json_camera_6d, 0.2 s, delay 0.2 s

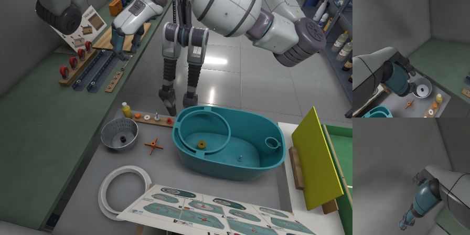R -293 -315 225, 30 93 -20, -92 24 -30, 119, tips 21 -14 152, 30 130 154, 6 130 155. L -155 -216 602, -24 50 83, 64 -56 52, 20, tips 21 -38 153, 34 -78 155, 9 -78 155. Camera 749, -2 -63 -78
{"right": {"position": [-0.293, -0.315, 0.225], "rotation": [0.235, -0.280, -0.931, -0.923, 0.235, -0.304], "gripper": 0.119, "thumb": [0.021, -0.014, 0.152], "index": [0.030, 0.130, 0.154], "middle": [0.006, 0.130, 0.155]}, "left": {"position": [-0.155, -0.216, 0.602], "rotation": [-0.731, -0.657, 0.187, 0.640, -0.563, 0.523], "gripper": 0.020, "thumb": [0.021, -0.038, 0.153], "index": [0.034, -0.078, 0.155], "middle": [0.009, -0.078, 0.155]}}

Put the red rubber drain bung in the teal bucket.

{"right": {"position": [-0.293, -0.316, 0.224], "rotation": [0.235, -0.282, -0.930, -0.923, 0.236, -0.305], "gripper": 0.119, "thumb": [0.021, -0.014, 0.152], "index": [0.030, 0.130, 0.154], "middle": [0.006, 0.130, 0.155]}, "left": {"position": [-0.133, -0.188, 0.633], "rotation": [-0.767, -0.572, 0.290, 0.639, -0.640, 0.427], "gripper": 0.020, "thumb": [0.022, -0.037, 0.154], "index": [0.034, -0.078, 0.155], "middle": [0.009, -0.078, 0.155]}}
